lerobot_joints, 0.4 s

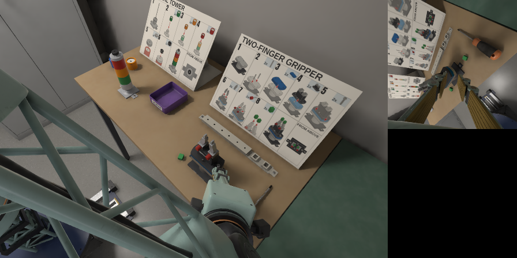R joints 60 53 91 51 59 -35, 628 -587 125, 50 46 -73, -69 -30 -66, 36. Torso joints 152. Base. Camera 428 -722 687, 40 44 -80, 73 -69 -1
{"j1.pos": 60.0, "j2.pos": 53.5, "j3.pos": 91.1, "j4.pos": 50.6, "j5.pos": 59.5, "j6.pos": -34.6, "grip.pos": 20, "t1.pos": 151.7, "forward.pos": 0.0, "left.pos": 0.0, "turn_left.pos": 0.0}

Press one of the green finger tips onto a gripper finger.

{"j1.pos": 51.3, "j2.pos": 52.2, "j3.pos": 85.9, "j4.pos": 24.5, "j5.pos": 50.0, "j6.pos": -45.0, "grip.pos": 20, "t1.pos": 151.7, "forward.pos": -0.1, "left.pos": -0.1, "turn_left.pos": 0.0}
